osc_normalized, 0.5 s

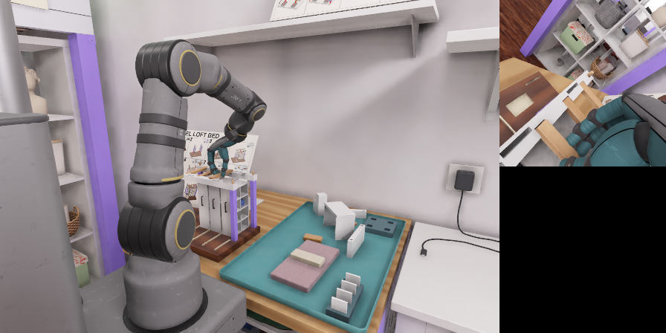R 410 156 198, 0 0 -100, -3 100 0, 10, tips 13 26 105, 21 49 106, 5 49 106. Base. Camera -244 -393 438, 80 54 -26, 56 -83 -2

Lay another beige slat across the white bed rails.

[0.002, 0.000, -0.016, 0.000, 0.000, 0.000, 1.00, -0.006, 0.001, -0.002, 0.000, 0.000, 0.000, 0.000, 0.000, 0.000, 0.000, 0.000, 0.000]
